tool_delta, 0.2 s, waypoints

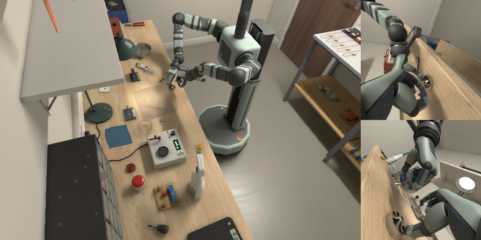R -53 1067 1143, -34 70 -62, -17 -70 -69, 39, tips 12 4 105, 12 75 106, 5 36 62, -8 34 55. L 10 1064 1116, -42 88 -24, 50 0 -87, 0, tips 14 -32 90, 16 -44 91, 6 -37 56, -9 -35 50. Base. Camera 1115, 2 79 62, 100 -2 0

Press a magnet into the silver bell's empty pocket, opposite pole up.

R500500501500500500501t500499500i500499500m500500500r500500499 L506489495514486522500t501498498i500502498m500500500r500501500
